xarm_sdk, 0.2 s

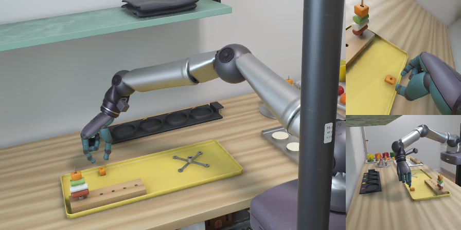R 599 430 870, -10 0 -99, 4 100 0, 12, tips 15 28 124, 15 66 125, 6 44 74, -10 40 66, -22 39 59. Base. Camera -553 526 1498, 87 -26 -41, -32 -94 -9
arm.set_servo_cartesian([598.8, 430.1, 870.1, -179.8, -6.0, 177.9])
arm.set_gripper_position(109)
arm.move_thumb(15.0, 27.7, 124.0)
arm.move_index(15.1, 66.4, 125.3)
arm.move_middle(6.2, 43.7, 74.2)
arm.move_ring(-9.6, 40.1, 65.7)
arm.move_little(-21.7, 39.1, 59.2)
base.move(0.0, 0.0, 0.0)

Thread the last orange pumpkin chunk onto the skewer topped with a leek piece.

arm.set_servo_cartesian([584.1, 431.0, 854.4, -180.3, -6.0, 178.4])
arm.set_gripper_position(110)
arm.move_thumb(15.1, 27.5, 124.0)
arm.move_index(14.5, 65.5, 125.2)
arm.move_middle(6.0, 43.3, 73.8)
arm.move_ring(-9.7, 40.3, 65.3)
arm.move_little(-21.4, 38.8, 58.9)
base.move(-0.1, 0.0, 0.0)
